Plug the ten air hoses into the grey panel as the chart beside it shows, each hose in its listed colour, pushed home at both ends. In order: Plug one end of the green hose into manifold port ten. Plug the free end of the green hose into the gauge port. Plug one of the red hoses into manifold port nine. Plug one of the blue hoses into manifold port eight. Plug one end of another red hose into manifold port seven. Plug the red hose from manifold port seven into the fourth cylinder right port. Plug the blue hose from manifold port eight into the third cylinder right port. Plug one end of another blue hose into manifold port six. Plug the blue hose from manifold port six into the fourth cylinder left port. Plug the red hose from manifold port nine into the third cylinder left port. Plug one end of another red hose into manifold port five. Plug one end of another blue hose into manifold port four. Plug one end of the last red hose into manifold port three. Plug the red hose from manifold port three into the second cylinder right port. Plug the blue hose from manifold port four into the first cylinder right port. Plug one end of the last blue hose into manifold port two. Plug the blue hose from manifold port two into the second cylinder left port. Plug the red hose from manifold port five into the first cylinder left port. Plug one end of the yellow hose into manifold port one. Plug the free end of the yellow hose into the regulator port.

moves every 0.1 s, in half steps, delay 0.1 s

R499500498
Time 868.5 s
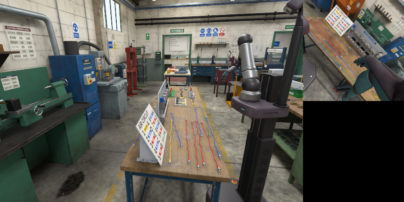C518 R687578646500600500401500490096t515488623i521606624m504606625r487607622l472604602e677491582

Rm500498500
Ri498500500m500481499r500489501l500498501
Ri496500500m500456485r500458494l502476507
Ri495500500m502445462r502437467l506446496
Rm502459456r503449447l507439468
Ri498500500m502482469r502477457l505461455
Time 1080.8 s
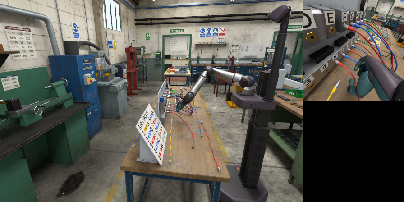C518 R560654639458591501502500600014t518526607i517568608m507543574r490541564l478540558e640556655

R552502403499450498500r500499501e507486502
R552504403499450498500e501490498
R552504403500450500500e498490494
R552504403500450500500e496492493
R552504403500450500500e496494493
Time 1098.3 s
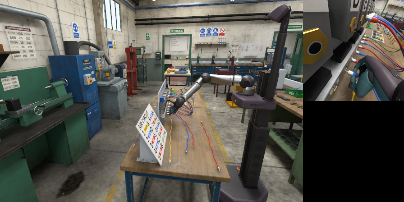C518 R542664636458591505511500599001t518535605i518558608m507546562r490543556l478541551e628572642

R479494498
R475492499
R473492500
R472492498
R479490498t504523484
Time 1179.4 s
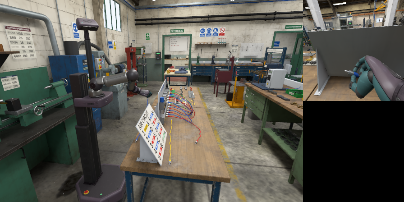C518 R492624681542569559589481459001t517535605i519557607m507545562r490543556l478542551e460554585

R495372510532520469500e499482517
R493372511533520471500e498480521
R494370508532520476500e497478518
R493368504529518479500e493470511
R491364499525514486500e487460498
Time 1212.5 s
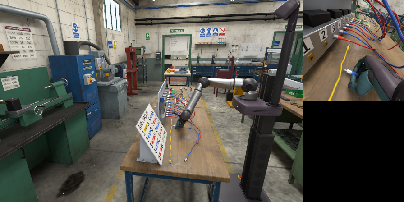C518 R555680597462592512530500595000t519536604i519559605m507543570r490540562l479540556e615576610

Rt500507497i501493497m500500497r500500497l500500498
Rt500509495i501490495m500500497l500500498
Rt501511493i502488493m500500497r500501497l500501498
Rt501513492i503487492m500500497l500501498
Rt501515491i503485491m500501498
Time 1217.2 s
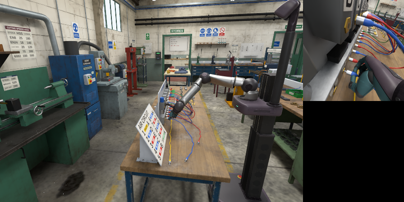C518 R539664608460591509521500598001t518536606i518558607m507545562r490543555l478542551e617567613

R498498501t503524484i505478484
R496498501501498502500t504524483
R492498500t504525483i506476483
R485498500
R479496500
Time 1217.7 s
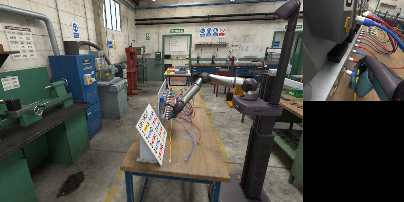C518 R538664608459591509521500598001t518536606i518558607m507545562r490543555l478542551e617567613

R477496501
R475494501
R475494499
R477494501
R483496499
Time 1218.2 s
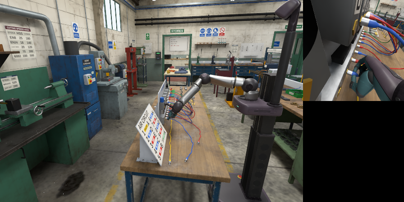C518 R536664609459591509521500598000t516537605i518559608m507545562r490543555l478542551e616568612

hold
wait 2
R491496499
R499496498
R506498498
R512498498
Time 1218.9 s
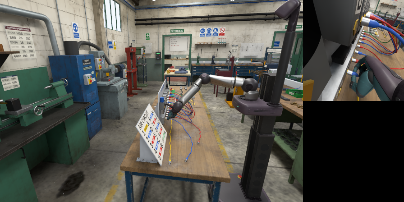C518 R536664609459591509521500598000t516537605i518559608m507545562r490543555l478542551e616568612

R512498498
hold
hold
R508498498
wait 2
R506498498t501514492i503486492
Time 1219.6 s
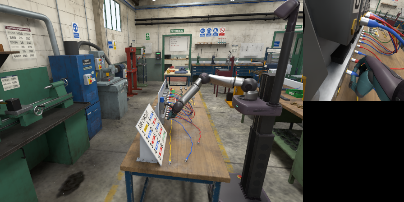C518 R536664609459591509520500598000t518536606i518558608m507545562r490543555l478542551e617567612

R502498499t499500500i500499500
Rt500498500i500502500
Rt500496501i499504500
R504494499t500491501i499509499m500499503r500499502l500499501
R508486500t500490501i499509499m500499506r500498506l501497503
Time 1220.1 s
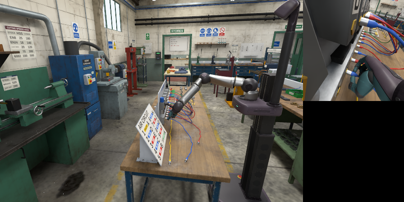C518 R536664609459591509520500598005t518533607i518562608m507545562r490543556l478542551e617567612

R520474498t500494500i500505499r500499504l500499504
R534464496t500499499i500501500m500500506r500497504l500499503
R552456486500498500500i500499500m500500506r500499505l501500505e525456526
R567456473500496500500e527454527
R569462452500490500500m500500503l501500504
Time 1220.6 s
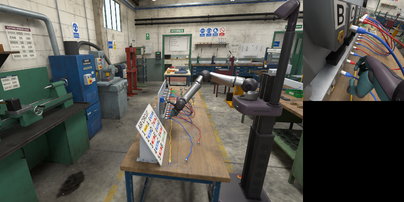C518 R542658607459591508520500598015t517526607i517568608m507544572r490540563l479539557e619562615

R559472427499482498500r500500502
R541484402499472498500
R524492380499466498500
R514498368499462498500e475496460
R510500363499460496500m500500501e471502452
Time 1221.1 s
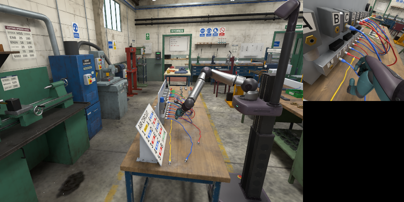C518 R552653589458591502503500600015t517526607i517568608m507544574r490540566l479539560e621555615

R510502363501460496500e470506451
R508504362499460498500e468506445
R508506362501460498500e467512439
R508506362499460498500e468512437
R508504362501460498500e469514434
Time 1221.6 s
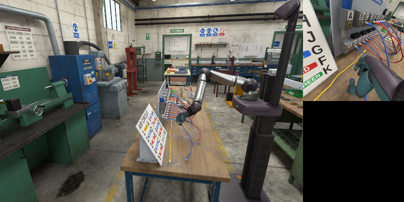C518 R553654560462592490475500597015t517526607i517568608m507544574r490540566l479539560e614556604

R508504362499460498500
R508504362501460498500
R508504364501460498500
R508504362501458498500
R508504364499458498500e483518430
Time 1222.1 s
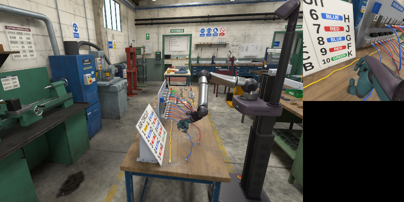C518 R555656530468593481448500586015t517526607i517568608m507544574r490540566l479539560e608558589

R507504364499458498500e485524429
R508504364499460498500
R507504364502460499500
R506504362502460499500
R506510370502462499500
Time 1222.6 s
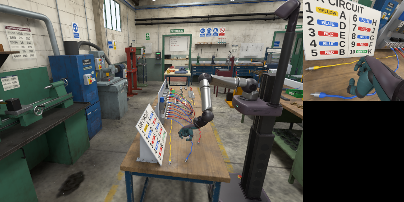C518 R556657501476594474426500567015t517526607i517568608m507544574r490540566l479539560e605562573

R508516383500466500500e498532432
R507532408500472500500
R505546436500480500500
R504562465
R502564485
